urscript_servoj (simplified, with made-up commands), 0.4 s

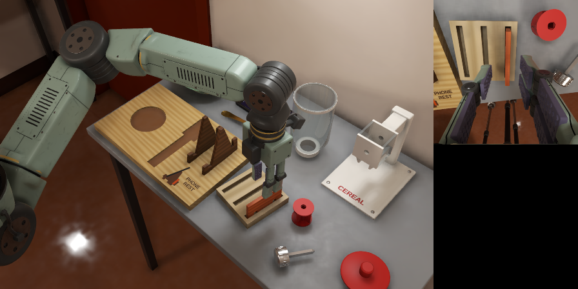R joints -14 112 85 96 68 93 -65, 626 -308 110, 0 1 -100, -32 -95 -1, 36. Torso joints 573. Base. Camera 132 -588 853, 52 42 -74, 58 -81 -5
servoj([-0.2391, 1.9525, 1.4855, 1.6839, 1.1804, 1.6151, -1.1422])
rq_move(178)
set_torso([0.573])
set_base([0.000, 0.000, 0.0000])

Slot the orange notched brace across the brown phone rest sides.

servoj([-0.2323, 1.9463, 1.4874, 1.6797, 1.1812, 1.6088, -1.1394])
